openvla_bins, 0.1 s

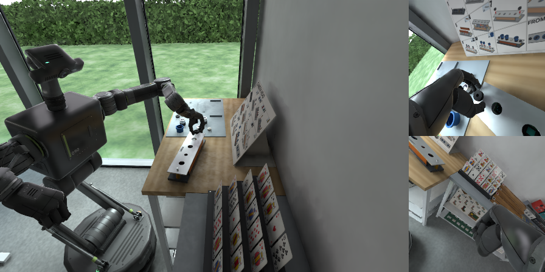R -387 224 566, 2 83 55, 100 -2 -1, 0, tips 21 44 80, 17 48 125, 6 43 74, -10 40 66, -22 39 59. L -39 -27 1099, 4 84 55, -73 40 -56, 34, tips 15 -22 124, 24 -71 126, 6 -71 125, -10 -40 66, -22 -39 59. Base. Camera 654, -3 -83 -55

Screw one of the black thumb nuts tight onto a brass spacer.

128 128 128 128 128 128 0 128 128 128 128 128 128 128 128 128 128 128 128 128 128 128 128 128 128 128 128 128 92 128 128 128 128 128 128 128 128 128 128 128 128 128 128 128 128 128 128
